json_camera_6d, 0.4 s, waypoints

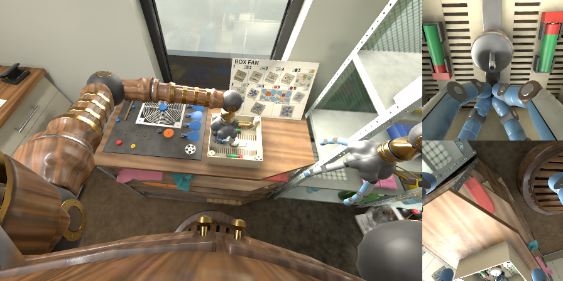R 449 107 637, -14 40 91, -98 8 -18, 195, tips 0 -110 179, 109 0 179, 0 109 179, -109 0 179. L 56 -7 898, -6 49 87, 63 70 -35, 6, tips 0 12 179, 14 -1 180, 0 -14 180, -11 1 178. Base. Head 6 60. Camera 820, 0 -50 -87
{"right": {"position": [0.449, 0.107, 0.637], "rotation": [0.146, 0.913, -0.382, -0.980, 0.080, -0.182], "gripper": 0.195, "thumb": [0.000, -0.110, 0.179], "index": [0.109, 0.000, 0.179], "middle": [0.000, 0.109, 0.179], "ring": [-0.109, 0.000, 0.179]}, "left": {"position": [0.056, -0.007, 0.898], "rotation": [0.777, -0.523, 0.350, 0.626, 0.699, -0.345], "gripper": 0.006, "thumb": [0.000, 0.012, 0.179], "index": [0.014, -0.001, 0.180], "middle": [0.000, -0.014, 0.180], "ring": [-0.011, 0.001, 0.178]}, "base": [0.000, 0.000, 0.000], "head": [0.098, 1.050]}

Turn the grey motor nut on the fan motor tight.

{"right": {"position": [0.450, 0.107, 0.638], "rotation": [0.145, 0.912, -0.383, -0.980, 0.080, -0.181], "gripper": 0.195, "thumb": [0.000, -0.110, 0.179], "index": [0.109, 0.000, 0.179], "middle": [0.000, 0.109, 0.179], "ring": [-0.109, 0.000, 0.179]}, "left": {"position": [0.056, -0.004, 0.904], "rotation": [0.991, 0.134, -0.001, -0.117, 0.861, -0.495], "gripper": 0.003, "thumb": [0.000, 0.012, 0.178], "index": [0.012, 0.000, 0.179], "middle": [0.000, -0.011, 0.179], "ring": [-0.012, 0.000, 0.179]}, "base": [0.000, 0.000, 0.000], "head": [0.096, 1.050]}
